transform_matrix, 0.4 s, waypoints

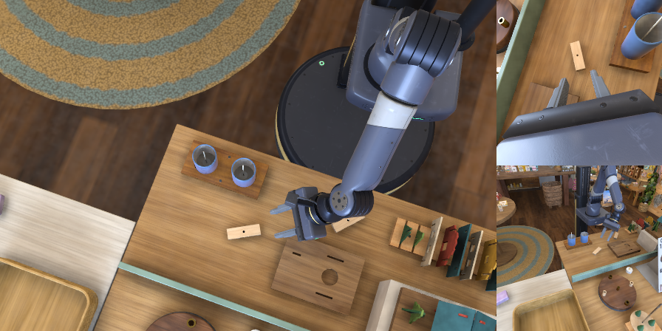R 543 -223 80, 22 -59 -78, -93 -37 2, 44. Base. Camera 739 -252 1374, -24 -5 -97, -20 98 0
matrix: 0.298 -0.929 0.218 0.543 -0.720 -0.369 -0.588 -0.223 0.627 0.018 -0.779 0.080; gripper: 0.044
base: 0.000 0.000 0.000

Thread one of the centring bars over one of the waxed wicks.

matrix: 0.284 -0.937 0.206 0.558 -0.726 -0.350 -0.591 -0.268 0.626 0.018 -0.780 0.019
